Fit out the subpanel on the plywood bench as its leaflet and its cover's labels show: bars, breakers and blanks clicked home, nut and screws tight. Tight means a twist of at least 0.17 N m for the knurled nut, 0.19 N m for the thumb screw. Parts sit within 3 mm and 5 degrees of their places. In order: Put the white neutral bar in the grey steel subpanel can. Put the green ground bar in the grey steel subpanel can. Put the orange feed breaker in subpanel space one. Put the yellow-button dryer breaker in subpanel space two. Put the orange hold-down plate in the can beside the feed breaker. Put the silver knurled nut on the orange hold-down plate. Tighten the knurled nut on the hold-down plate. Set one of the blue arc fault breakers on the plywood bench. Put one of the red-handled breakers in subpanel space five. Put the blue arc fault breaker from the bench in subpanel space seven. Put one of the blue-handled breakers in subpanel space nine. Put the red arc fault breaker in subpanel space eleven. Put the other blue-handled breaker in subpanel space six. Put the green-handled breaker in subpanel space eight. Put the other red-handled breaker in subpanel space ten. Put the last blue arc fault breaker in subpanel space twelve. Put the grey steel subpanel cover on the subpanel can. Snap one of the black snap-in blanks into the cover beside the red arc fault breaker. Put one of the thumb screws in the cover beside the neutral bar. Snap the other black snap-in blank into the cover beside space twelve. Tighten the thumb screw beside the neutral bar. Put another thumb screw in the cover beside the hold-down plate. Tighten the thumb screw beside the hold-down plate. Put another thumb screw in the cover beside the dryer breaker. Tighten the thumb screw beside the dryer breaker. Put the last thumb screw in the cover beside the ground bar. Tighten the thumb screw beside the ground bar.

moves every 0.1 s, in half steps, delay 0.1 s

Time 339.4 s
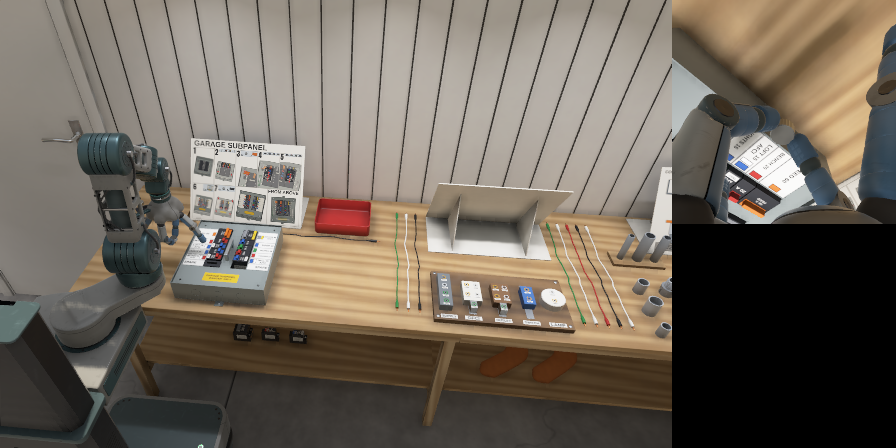C541 R378758527500600500515500599017t500482656i609500650m500518656r402500656e377645473

R595500448499530502500
R597500452500530500500
R598500450498528499500
R598500450498528499500
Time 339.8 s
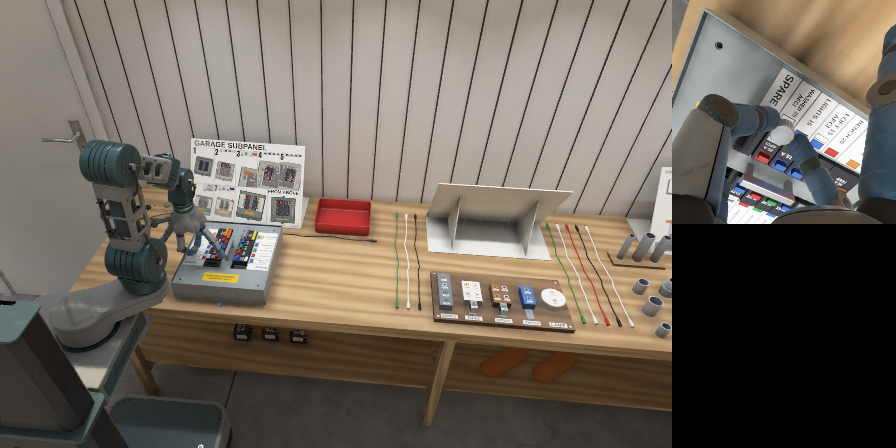C541 R398758516499600500536501593017t500482656i609500650m500518656r402500656e383645465

R598500450498530499500e536502475
R598500450498530499500
R597500449498530499500
R595500451501530498500
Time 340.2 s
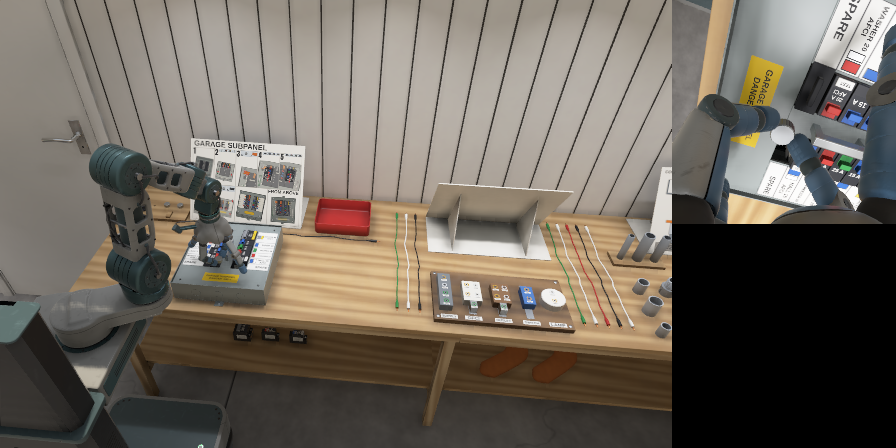C541 R420758505499600499555501583017t500482656i609500650m500518656r402500656e390646460

R597498452501530498500
R598498450498530499500
R591504453498528499500
R570520464500522497500
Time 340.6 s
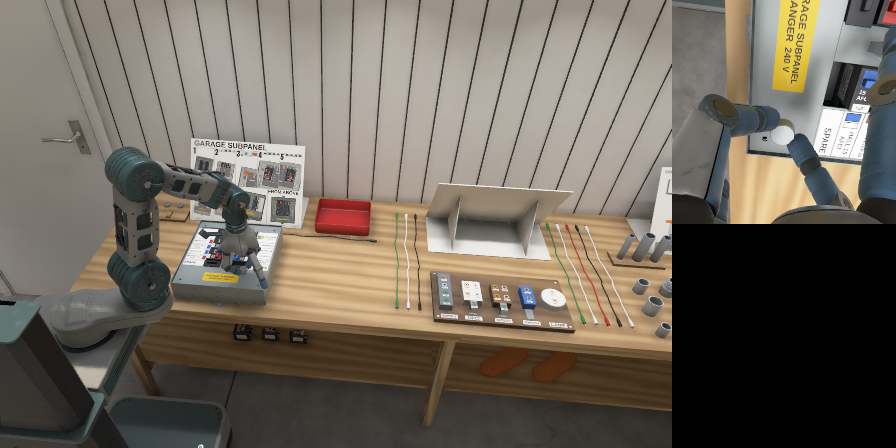C541 R440758495499600499572501569017t500482656i609500650m500518656r402500656e399647458

R544532476500514497500
R519524492
R504508498
hold
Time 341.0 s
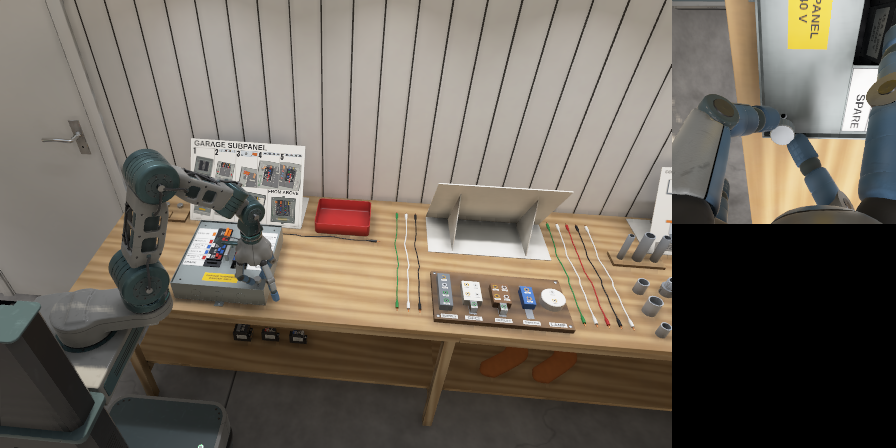C541 R446763492500600499576501565017t500482656i609500650m500518656r402500656e404649459

hold
hold
hold
R499500502
R500500503
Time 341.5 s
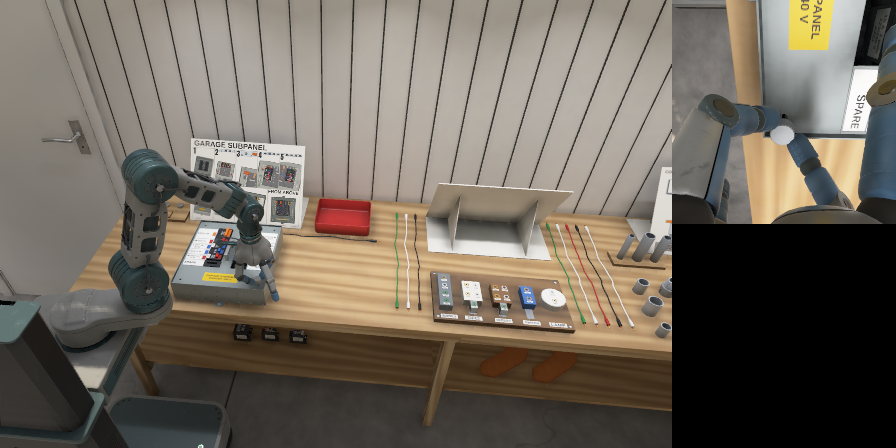C541 R446763492500600499576501565017t500482656i609500650m500518656r402500656e404649459

R500498503
hold
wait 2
R500502500
R500506500
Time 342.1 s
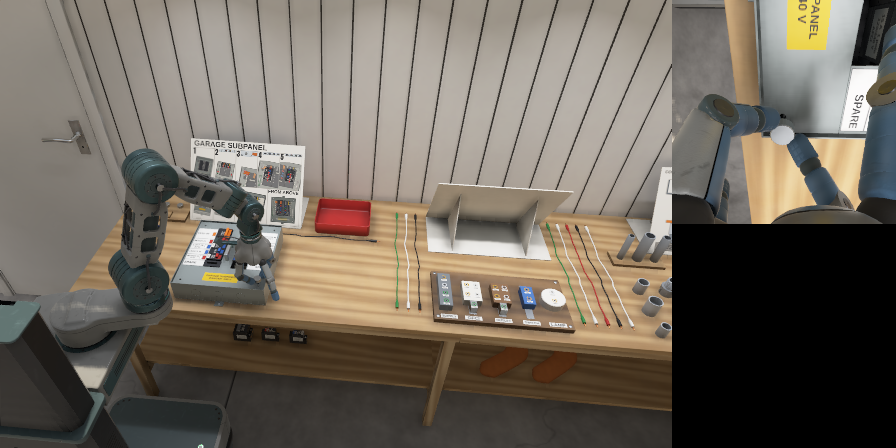C541 R446762492500600499576501565017t500482656i609500650m500518656r402500656e404649460

R500510500
R500512500498502499500
R500510500
R498510499500500500500
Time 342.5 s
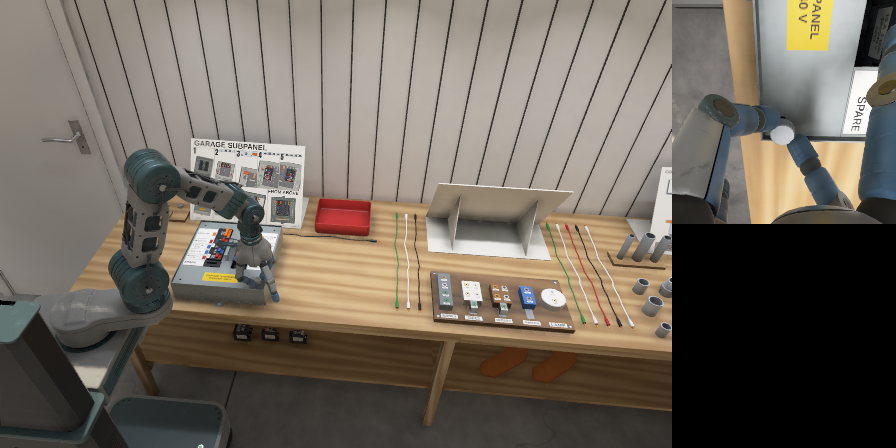C541 R446765492501600498577501564017t500482656i609500650m500518656r402500656e405650461

R498510499
R500512500
R502512501
R500498500
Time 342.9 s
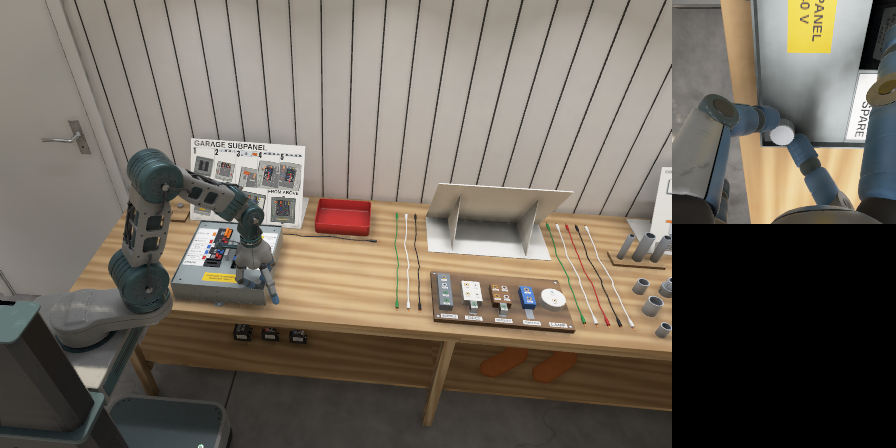C541 R446766492500600498577501564016t500482656i609500650m500517655r402500656e406650462

hold
hold
hold
hold
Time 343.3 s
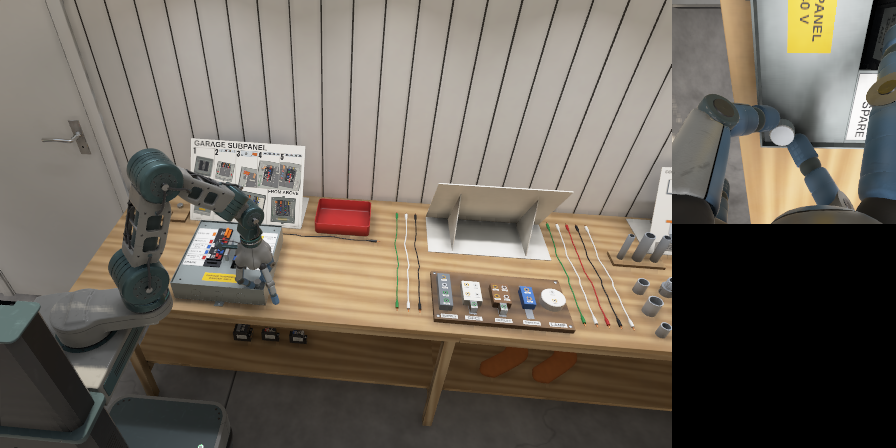C541 R446766492500600498577501564019t500480657i609500650m500519656r402500656e406650461

hold
Rt500504498m500496498
Rt500501500m500499500
Rt500499500m500501500
Rt500497500m500503500
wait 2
R500500500
Rt500499500
R500496500
R500484500
R497472500t500493501i504500498m500506501r494500497
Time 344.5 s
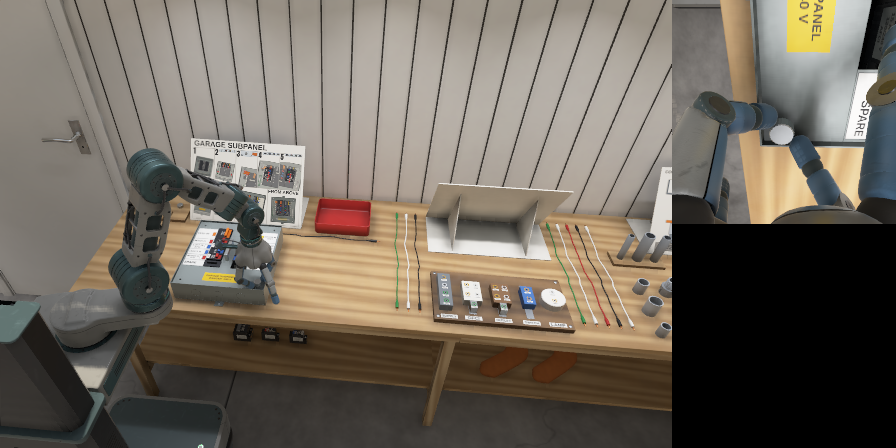C541 R446765492500600498577501564024t500478656i609500650m500521656r402500656e405649461

R485464506t500493501i507500495m500508501r485500491
R466464517t500494501i510500492m500508501r482500488
R435476530i509500492m500505501r483500488
R409492540t500498500i509500493r488500491
